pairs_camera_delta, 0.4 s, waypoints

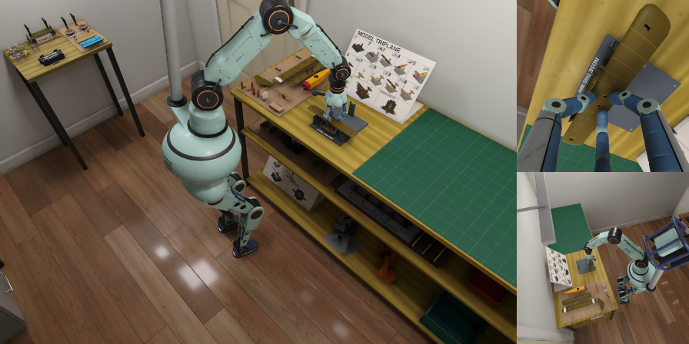R 326 -241 1653, 5 64 77, 74 -54 40, 24, tips 0 -21 147, 17 9 146, -17 9 146. Base. Camera 2016, -4 -64 -77

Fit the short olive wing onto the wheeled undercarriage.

position x=+0 y=+13 z=+16 rotation rx=+0.0 ry=-0.1 rz=+0.1 grip=+1 thumb thumb_x=+0 thumb_y=+2 thumb_z=-1 index index_x=+0 index_y=+2 index_z=+1 middle middle_x=-1 middle_y=+2 middle_z=+1 | base forward=+0 left=+0 turn_left=+0.0
